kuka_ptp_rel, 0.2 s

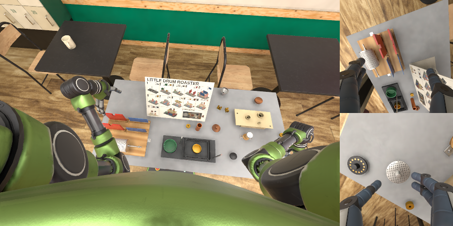R joints 55 17 65 -40 -79 -90, 307 -661 60, 0 0 -100, 74 67 0, 64, tips 0 -41 145, 12 40 147, -12 40 147. L joints 31 -3 128 32 -98 138, 423 354 285, 0 0 -100, 92 -40 0, 126, tips 0 75 145, 12 -74 147, -12 -74 147. Torso joints 782. Base. Camera 92 4 957, 40 4 -91, 10 -100 0

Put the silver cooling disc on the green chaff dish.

R: PTP_REL {A1 -0.25, A2 0.41, A3 -2.15, A4 -0.22, A5 1.16, A6 1.34}
R: GRIP(42.6)
R: SET_thumb({thumb_x 0.0, thumb_y 12.2, thumb_z 0.0})
R: SET_index({index_x 0.0, index_y -12.5, index_z 0.0})
R: SET_middle({middle_x 0.0, middle_y -11.5, middle_z 0.0})
